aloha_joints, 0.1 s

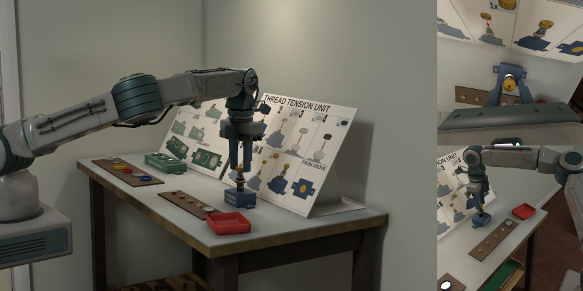R joints 62 69 87 82 -68 90 -170, 605 -212 103, 1 1 -100, 16 -99 -1, 35. Torso joints 426. Camera -389 -1490 469, 57 80 -19, 81 -58 0
[1.080, 1.201, 1.518, 1.423, -1.194, 1.564, -2.973, 0.32, 0.426]

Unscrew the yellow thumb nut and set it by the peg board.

[1.078, 1.199, 1.514, 1.422, -1.191, 1.561, -2.951, 0.37, 0.426]
